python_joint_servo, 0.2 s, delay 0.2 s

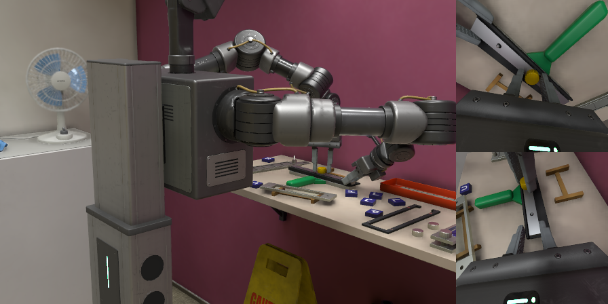R joints 89 43 -103 94 -34 27 -118, 570 -138 31, 2 77 -64, 100 -2 0, 30. L joints 114 -13 -131 70 -51 37 -152, 576 -21 42, 0 0 -100, -50 87 0, 34. Torso joints 658. Base. Camera -714 -1080 468, 63 74 -22, 76 -65 0
right.servo_j([1.562, 0.749, -1.790, 1.638, -0.595, 0.474, -2.052])
right.gripper.move(0.030)
left.servo_j([1.986, -0.225, -2.293, 1.230, -0.896, 0.637, -2.660])
left.gripper.move(0.034)
torso.move(0.658)
base.move(0.000, 0.000, 0.000)

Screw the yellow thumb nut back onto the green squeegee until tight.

right.servo_j([1.561, 0.747, -1.791, 1.635, -0.597, 0.476, -2.052])
left.servo_j([1.903, -0.190, -2.121, 1.161, -1.122, 0.537, -1.938])
